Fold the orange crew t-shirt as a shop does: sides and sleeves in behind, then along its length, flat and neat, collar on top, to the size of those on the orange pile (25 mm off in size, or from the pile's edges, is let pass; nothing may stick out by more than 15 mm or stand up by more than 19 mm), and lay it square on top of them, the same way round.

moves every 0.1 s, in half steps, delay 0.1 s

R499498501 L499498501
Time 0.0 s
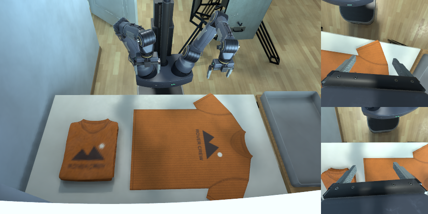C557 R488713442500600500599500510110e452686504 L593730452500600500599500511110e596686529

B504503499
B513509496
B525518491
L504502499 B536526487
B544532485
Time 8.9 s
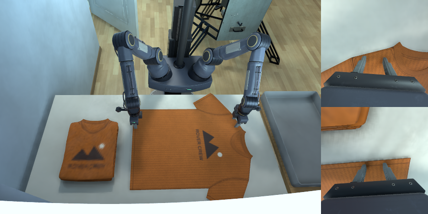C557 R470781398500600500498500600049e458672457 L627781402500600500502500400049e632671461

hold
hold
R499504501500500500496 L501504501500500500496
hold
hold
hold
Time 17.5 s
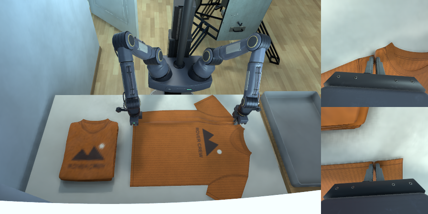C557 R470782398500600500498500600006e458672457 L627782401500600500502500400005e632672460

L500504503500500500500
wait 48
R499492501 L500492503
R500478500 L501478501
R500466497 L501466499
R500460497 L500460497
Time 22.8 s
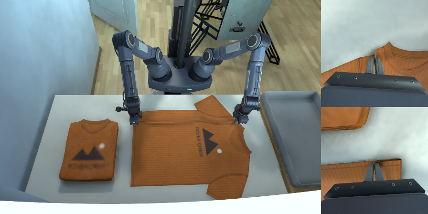C557 R470779398500600500498500600006e458671458 L627779401500600500502500400005e632671461

R500456494 L499458496
R501454493 L500454494
R500452492 L501452490
R500450489 L501452487497500500500
R498448484497500500500 L501448484
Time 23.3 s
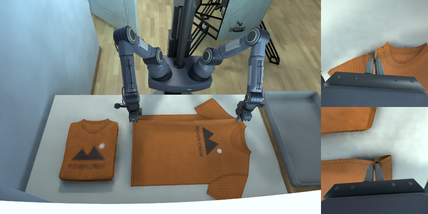C557 R470767396500600500498500600006e459668462 L627768399500600500502500400005e631668465

R500448480494500500500 L501446482496500499500
R500448477494500500500 L500446477493500499500
R501446473492500500500 L499446472492500500500
R499444469492500500500 L501446470492500500500
R499446469492500500500 L501448467492500500500
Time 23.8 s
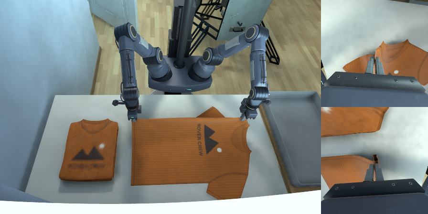C557 R470754389500600494498506600006e461666465 L627754393500600494502494400005e630665469

R499446466490500499500 L499446466490500499500
R501448465489500500500 L501448465490500499500
R502450466492500500500 L501450467492500500500
R501454467493500502500 L501452467492500500500
R499454466492502500500 L501454465492500500500
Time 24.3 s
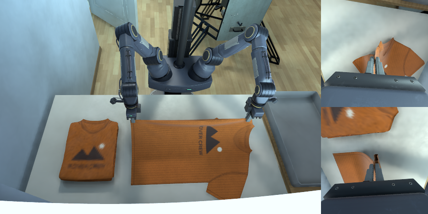C557 R470740380501599487498513599005e462665465 L627740384500599487502487401005e628665468

R498456465492500500500 L501456465492500500500
R499458463492500500500 L501458465492500500500
R501460465492500500500 L501460465493500499500
R501462467492500500500 L501464465493500499500
R499466466 L501466467493500499500
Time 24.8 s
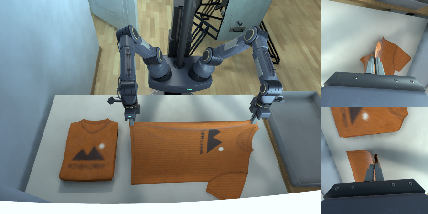C557 R470729371501598480498520598005e463667461 L627730374500598480502480402005e627666465

R501470467494500500500 L502468469494500500500
R501472470494500500500 L501472470494500500500
R501476476494500500500 L499476475494500500500
R501480479494500500500 L500480480494500500500
R501486487 L501486487
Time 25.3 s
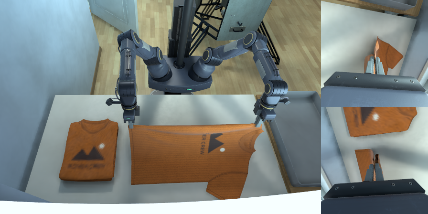C557 R470723362501597475498525597005e465669456 L628723366500597475502475403005e626669459

hold
hold
hold
L500498503
hold
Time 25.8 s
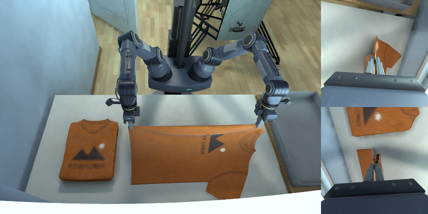C557 R471721361501597474498526597005e466670455 L628722364500597474502474403005e626670458

hold
hold
hold
hold
hold
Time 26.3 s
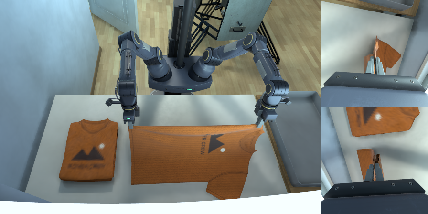C557 R471721361501597474498526597005e466670455 L628722364500597474502474403005e626670458

hold
hold
hold
hold
hold
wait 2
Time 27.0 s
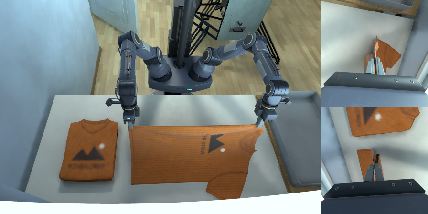C557 R471721361501597474498526597005e466670455 L628722364500597474502474403005e626670458

hold
R499506507 L500506508
R499514513497500500500 L500514514497500500500
R499518518 L500518517
R499520521494500500500 L499518518496500499500
R499522521 L499520521496500499500
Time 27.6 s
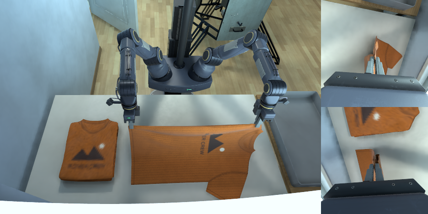C557 R470725363501596473498527596005e465669457 L628725367500596473502473404005e626668461

R500524523494500500500 L499524524494500500500
R499522524 L501524525494500500500
R499524527494500500500 L501524525494500500500
R499526527494500500500 L499524527494500500500
R499526530494500500500 L499526530494500500500
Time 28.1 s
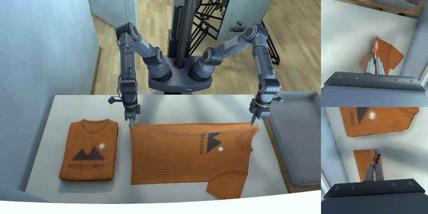C557 R470731369501595468498532595005e463665464 L627731372501595468502468405005e628665468

R499526530494500500500 L501526531494500500500
R499526533494500500500 L501528531494500500500
R498530534493500499500 L501530534494500500500
R498530534493500499500 L501530534493500499500
R499530533494500500500 L499530533493500499500
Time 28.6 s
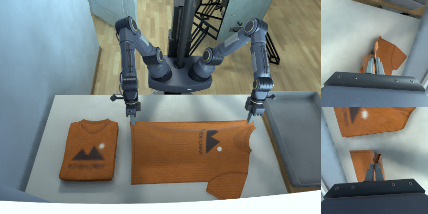C557 R470739377501593463498537593005e461662473 L627739380501593463502463407005e629662476

R501534534493500502500 L501532534492500500500
R501534534492500500500 L501534534493500502500
R499534533492500500500 L501534534494500500500
R499536533493500499500 L499536533493500499500
R499538533493500499500 L499536533492500500500
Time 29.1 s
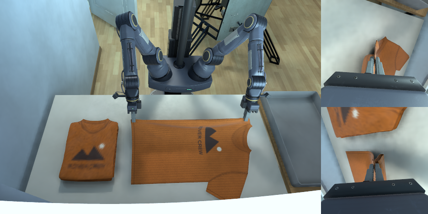C557 R470748385501590457498543590005e461660479 L627748388501591458502458409005e629660483

R499536533492500500500 L499538533492500500500
R499536533492500500500 L499536533492500500500
R498536534492500500500 L499536535492500500500
R496536535493500502500 L499534535492498500500
R501532537493500502500 L501532537493498499500
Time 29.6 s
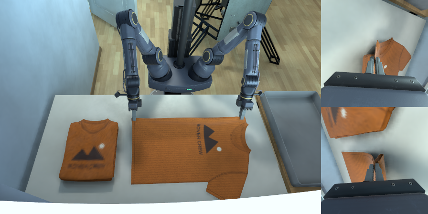C557 R470758393501587451498549587005e461659483 L627759397501587451502451413005e628659487

R501530537493500499500 L499530535493500499500
R498530540493500499500 L501530540493500499500
R498528540492500500500 L501528540494500500500
R501520531 L499522533494500500500
R502514524497500500500 L500516523
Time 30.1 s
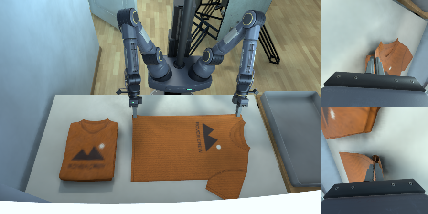C557 R469766403501583445498555583005e463658485 L627766406501584445502445416005e628658489

R499514521497502500500 L500512520497500500500
R500514520e536490485 L502510521497500500500
R502514524497500500500e546488481 L499512524494500500500
R499514530494500500500e549488481 L498516528
R496514535494500500500e542492482 L498516534496500499500
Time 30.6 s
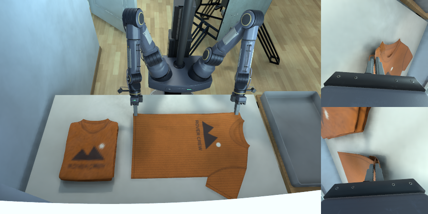C557 R470770408502582443498557582005e470656483 L627770411501582442502442418005e625657489

R495516537494500500500 L502516538494500500500
R497516538496500501500 L501514540494500500500
R498514540496502501500 L502514538496500499500
R498512540 L499512538496500499500
R498512537496500499500 L499512538
